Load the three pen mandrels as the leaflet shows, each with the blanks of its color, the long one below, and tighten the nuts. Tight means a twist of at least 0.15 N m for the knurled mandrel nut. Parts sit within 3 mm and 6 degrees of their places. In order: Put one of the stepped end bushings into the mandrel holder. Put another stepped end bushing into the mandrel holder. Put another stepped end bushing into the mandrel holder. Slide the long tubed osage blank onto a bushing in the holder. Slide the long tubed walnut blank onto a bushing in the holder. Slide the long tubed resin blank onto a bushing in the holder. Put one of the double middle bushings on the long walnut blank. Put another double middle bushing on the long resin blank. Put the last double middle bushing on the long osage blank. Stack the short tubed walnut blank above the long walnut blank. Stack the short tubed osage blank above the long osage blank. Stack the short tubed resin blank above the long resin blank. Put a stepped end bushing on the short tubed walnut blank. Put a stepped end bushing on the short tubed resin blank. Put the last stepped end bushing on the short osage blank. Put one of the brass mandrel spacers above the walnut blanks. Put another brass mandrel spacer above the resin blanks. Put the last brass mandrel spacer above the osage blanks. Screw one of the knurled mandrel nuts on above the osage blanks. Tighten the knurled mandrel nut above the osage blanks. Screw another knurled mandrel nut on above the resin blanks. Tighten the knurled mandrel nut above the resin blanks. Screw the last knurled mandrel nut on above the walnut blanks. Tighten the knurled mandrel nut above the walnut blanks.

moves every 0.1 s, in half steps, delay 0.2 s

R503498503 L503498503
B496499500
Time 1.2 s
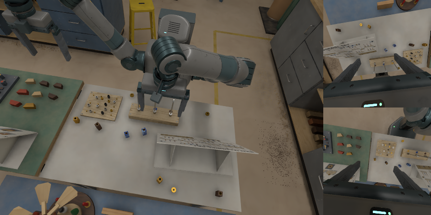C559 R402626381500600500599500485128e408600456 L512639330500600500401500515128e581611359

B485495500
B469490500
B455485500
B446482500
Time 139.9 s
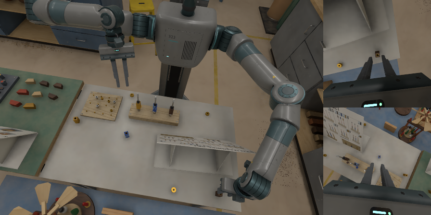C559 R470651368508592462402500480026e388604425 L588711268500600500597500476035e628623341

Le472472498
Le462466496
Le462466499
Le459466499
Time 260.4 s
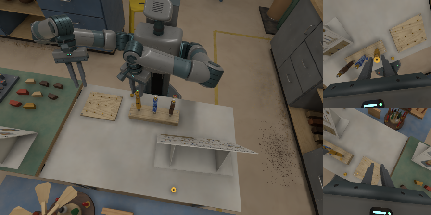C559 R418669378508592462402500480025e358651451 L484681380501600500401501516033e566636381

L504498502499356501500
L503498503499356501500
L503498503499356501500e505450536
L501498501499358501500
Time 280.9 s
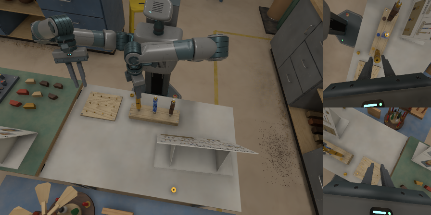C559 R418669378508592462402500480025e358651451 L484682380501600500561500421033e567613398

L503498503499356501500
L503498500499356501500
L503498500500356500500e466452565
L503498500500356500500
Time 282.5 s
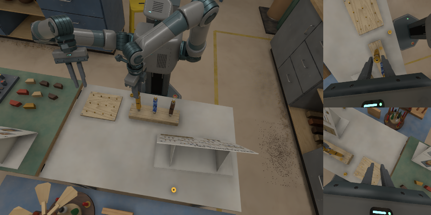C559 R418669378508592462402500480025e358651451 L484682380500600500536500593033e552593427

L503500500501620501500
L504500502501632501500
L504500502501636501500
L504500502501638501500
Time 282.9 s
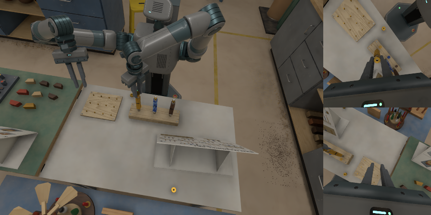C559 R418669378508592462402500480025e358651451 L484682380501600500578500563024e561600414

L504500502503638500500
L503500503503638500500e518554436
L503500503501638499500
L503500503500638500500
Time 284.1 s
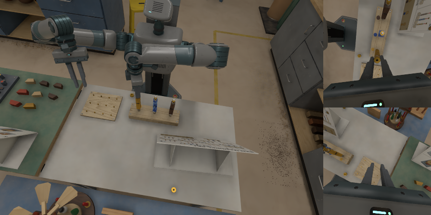C559 R418669378508592462402500480025e358651451 L484682379501600499491499400024e568623389

L501500504503638500500
L501500504503632500500
L501500504503600500500e492538475
hold
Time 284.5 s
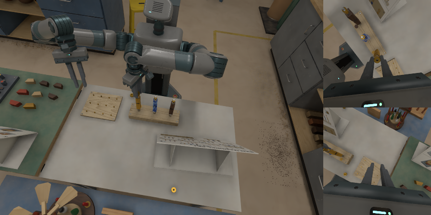C559 R418669378508592462402500480025e358651451 L484682379500600499426500432024e567631384

L501500504500524500500
hold
hold
hold
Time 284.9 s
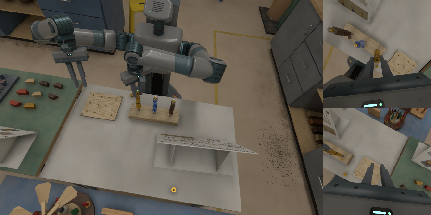C559 R418669378508592462402500480025e358651451 L484682379500600500416500446024e567633382

L501500504500494500515
L501498504500488500509
L501494504500482500500
L503488503500480500500
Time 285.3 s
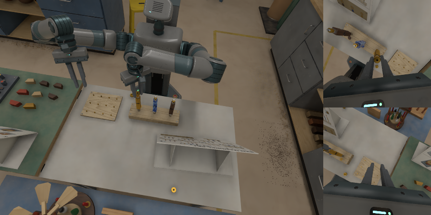C559 R418669378508592462402500480025e358651451 L484682380500600500417500443033e567633382

L504484502500480500500
L504482502500480500500
L503482500500480500500
L501482501500480500500
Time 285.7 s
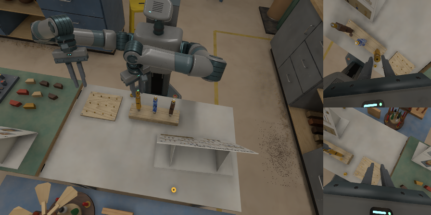C559 R418669378508592462402500480025e358651451 L484680380500600500424500435033e567631383

hold
L503492503500492500500
hold
hold
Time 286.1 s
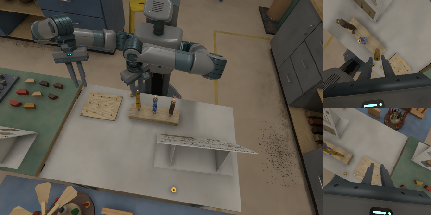C559 R418669378508592462402500480025e358651451 L484678380501600500429500429033e567629384

hold
L501498501500500500481
hold
L501500501
hold
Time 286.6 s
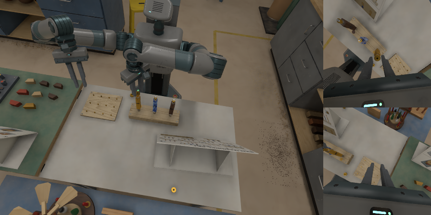C559 R418669378508592462402500480025e358651451 L484678380501600500429500429014e567629385

hold
L504502502
L504506502
L504512502
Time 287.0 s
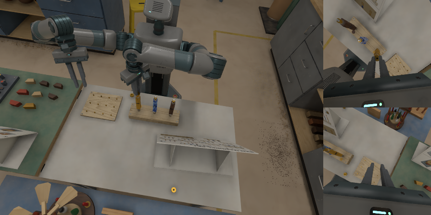C559 R418669378508592462402500480025e358651451 L484679380501600500429500429014e567629384

L503516503500520500500
L501522501500554500500
L501524501500588500500e494542476
L501524501501608499500e497528484
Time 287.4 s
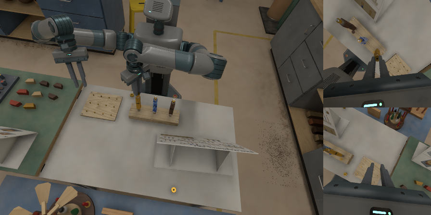C559 R418668378508592462402500480025e358651451 L484679380500600500424500435014e567631384

L501524501501616499500e498524489
L501524501501618499500e502510496
L501524501501618499500e501516492
L503524503501620499500e499512493
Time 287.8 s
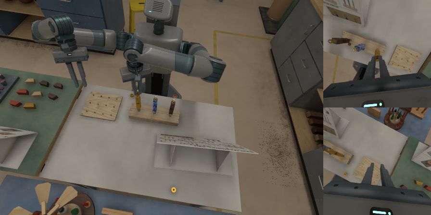C559 R418669378508592462402500480025e358651451 L484679380500600500401500489013e566633382

L503524503501618499500e501514492
L501524504501614499500e499516490
L503524503501604499500e500508494
L503524500500594500500e499512493
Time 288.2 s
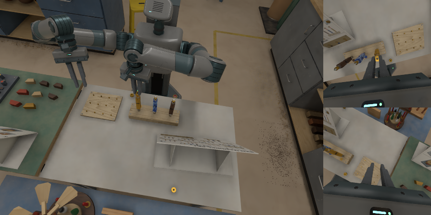C559 R418669378508592462402500480025e358651451 L484679380500600500413500550013e566633382

L503524500500582500500e499518490
L501524499499570499500
L503524497500552500500
L503524497500532500500
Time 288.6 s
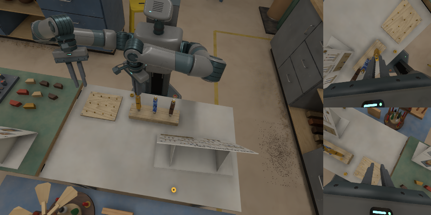C559 R418669378508592462402500480025e358651451 L484679380500600500442500581013e566633382

L503524497
hold
hold
hold
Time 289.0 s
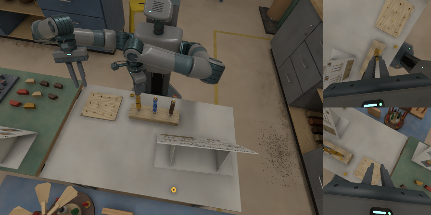C559 R418668378508592462402500480025e358651451 L484679380500600500457500590013e566635381

L502524496500514500500
L502524496500524500500
L502524496501534499500
L502524496500536500500
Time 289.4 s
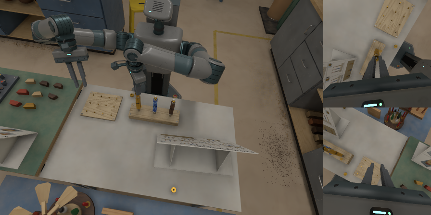C559 R418668378508592462402500480025e358651450 L484679380500600500463500593013e566635381

L502524496500528500500
hold
L502524496
hold
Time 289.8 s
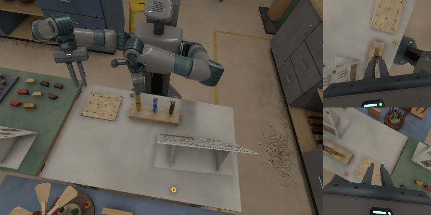C559 R418668378508592462402500480025e358651450 L484679380500600500476500597013e565637380

hold
L502516496
L502508496
L502500496
L502494496
L500492497
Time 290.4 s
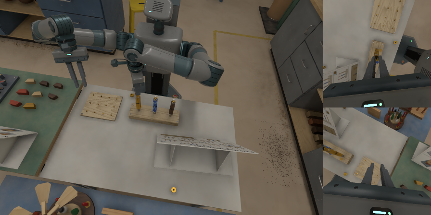C559 R418669378508592462402500480025e358651451 L484679380500600500477500597013e565637380

L501492501
hold
hold
hold
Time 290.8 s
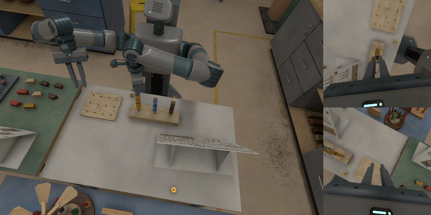C559 R418668378508592462402500480025e358651451 L484678380500600500477500597014e565637380

hold
L503498500500500500525
hold
L503498503
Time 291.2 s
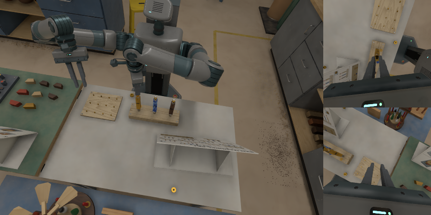C559 R418668378508592462402500480025e358651451 L484678380500600500477500597031e565637380

hold
L503490503500498500500
L503470503500494500500e495480512
L501460501500476500500e495468518
L503464503500446500500e499462523
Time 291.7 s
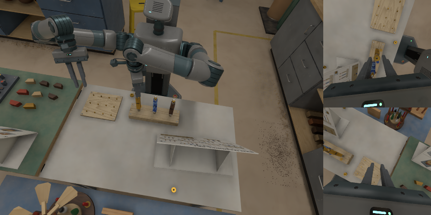C559 R418669378508592462402500480025e358651451 L484678380500600500477500597039e565636381

L503476503500418500500e501464523
L504486502500402500500e504464523
L503488500499396501500e506464524
L503488500499394501500e504462526
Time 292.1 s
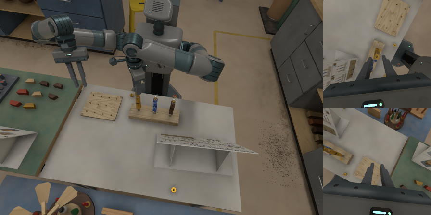C559 R418669378508592462402500480025e358651451 L484672380500600500444500583039e565629385

L501488501499394501500e504462529
L503488503500392500500e503462527
L501488501500392500500e501462528
L504488502500392500500e500462530
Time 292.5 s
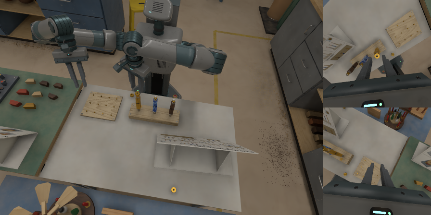C559 R418669378508592462402500480025e358651451 L484671380500600500410500545039e566623389

L501488501499394501500e501464531
L504488502499394501500e501464534
L503488503499394501500e498464534
L504488502500394500500e496464535
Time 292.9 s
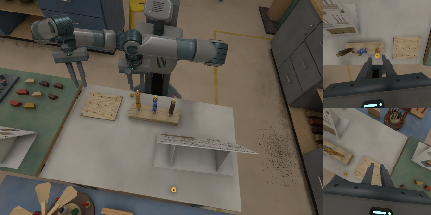C559 R418669378508592462402500480025e358651451 L484669380500600500402500480039e566616395

L501488501500394500500e493464538
L501488501500394500500e492464539
L501488501499394501500e492464539
L504490502499398501500e492466539
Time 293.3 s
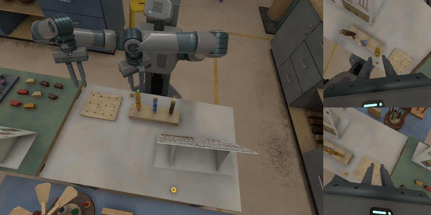C559 R418669378508592462402500480025e358651451 L484668380501600500425501434039e566610401

L504490502499410501500e492472534
L504492502499430501500e491478526
L501494501500452500500e492486518
L501496501500474500500
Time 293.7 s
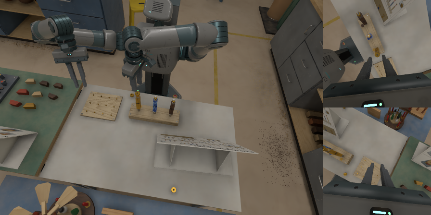C559 R418669378508592462402500480025e358651451 L484666380500600500470500405039e565605407

L501498501500488500500
hold
hold
hold
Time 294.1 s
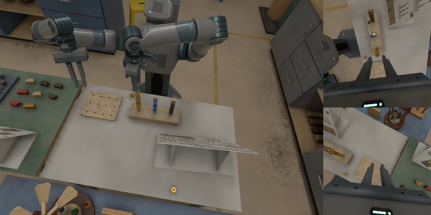C559 R418669378508592462402500480025e358651451 L484666380500600500485500401039e564604408

hold
R501492501e500492503 L504492502
R501482501e500482503 L504482502e499488496
R503468503e500468503 L503468503e499474496
R503454503e500458500 L503454503e497460497
R503442503e500448497 L503442503e496450498
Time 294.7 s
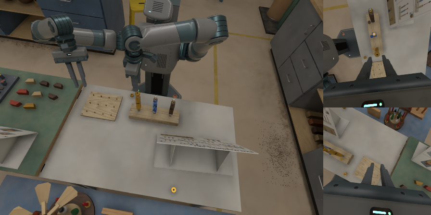C559 R418667378508592462402500480025e358648451 L484664380500600500485500401039e564602408

R501430501e503440495 L501430501e494444500
R504428502e503438495 L501430501e496442498
R504432502e502438496 L501434501e496442498
R504436502e501440499 L503436503e497444497
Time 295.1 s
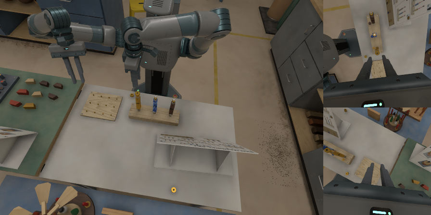C559 R418657378508592462402500480025e358639451 L484654380500600500485500401039e564593409

R501440501e501444499 L504442502e497446497
R501444501e499446499 L503444503e497448497
R503444503e500448497 L504444502e497448497
R504444502e499448499 L503446503e497448497
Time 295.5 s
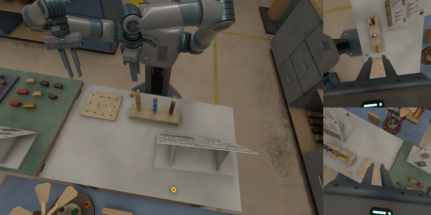C559 R418647378508592462402500480025e358630451 L484644380500600500485500401039e564584409

R504442502e500446497 L503442503e497448497
R504442502e500446497 L503442503e497448497
R503444503e499448499 L501444501e496448496
R503442503e499446499 L503442500e496446496
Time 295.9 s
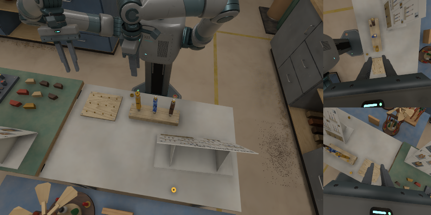C559 R418640378508592462402500480025e358621451 L484637380500600500485500401039e564575409

R501440501e499444499 L503442500e496446496
R501440501e500444497 L504442502e497444497
R501440501e500444497 L503442503e497446497
R503442503e500446497 L503442503e497446497
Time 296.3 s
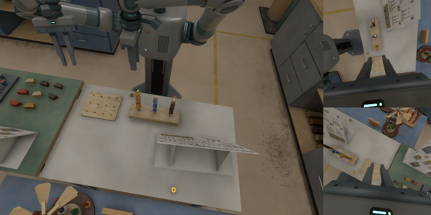C559 R418630378508592462402500480025e358612451 L484627379500600500485500401039e564566409

R504446502e499446499 L503444503e496446496
R504452502e497450500 L503452503e499448493
R504464502e497462500 L503466503e499458493
R503478503e497478500 L504480502
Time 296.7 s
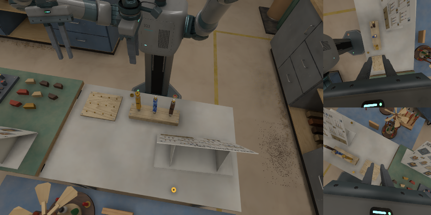C559 R418621378508592462402500480025e358603451 L484618380500600500485500401039e564557409

hold
hold
hold
hold
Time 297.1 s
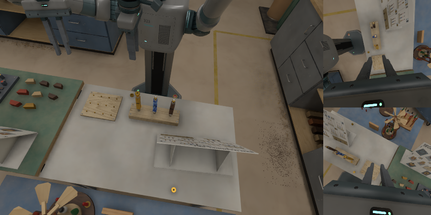C559 R418619378508592462402500480025e358600451 L484616380500600500485500401039e564554408

L499520511
L495546518
L491582529
L486608536e493516483
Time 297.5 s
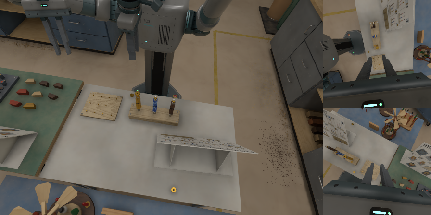C559 R418619378508592462402500480025e358600451 L484618381500600500485500401039e565554408

L486624542e487518479
L484630546e479520479
L484630546e473522476
L484632546e467524475
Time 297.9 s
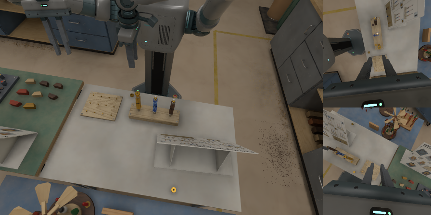C559 R418619378508592462402500480025e358600451 L481639387501600500485500401039e563556405

L484632546e459526475
L484632546e452530476
L484632546e443532478
L484632546e436534479
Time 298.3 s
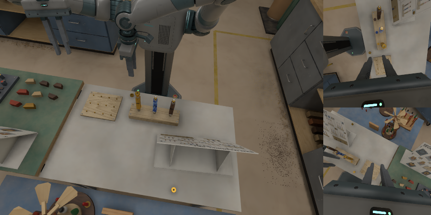C559 R418619378508592462402500480025e358600451 L478658393501600500485500401039e557560402

L484632546e429536480
L484632546e422540484
L484632546e414542488
L483632547e407546492
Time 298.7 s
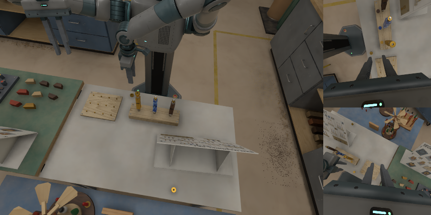C559 R418619378508592462402500480025e358600451 L475680400501600500485500401039e546565399

L483632544e406552493
L484632546e415574476
L486628542e432596456
L488620540e453614440
